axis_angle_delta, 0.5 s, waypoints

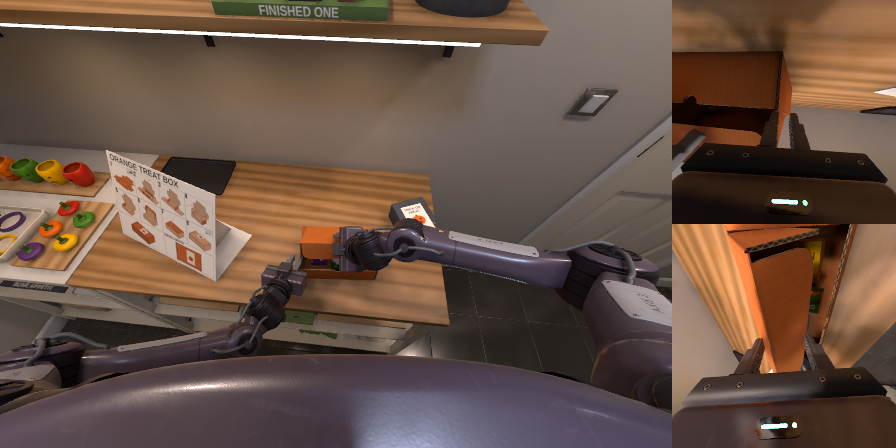R 467 -5 138, 47 35 -81, -87 1 -50, 58. L 455 117 88, 85 -19 -48, 22 98 0, 15. Base. Head 0 56. Camera 120 -1 773, 56 0 -83, 0 -100 0

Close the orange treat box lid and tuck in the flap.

right position: -1.5 -0.1 -3.3; rotation: -0.06 1.00 0.00 10.0; gripper: 7.5
left position: 0.0 0.2 -0.7; rotation: 0.56 0.82 0.12 1.3; gripper: 1.4
base: 0.0 0.0 0.0
head: 0.1 0.0
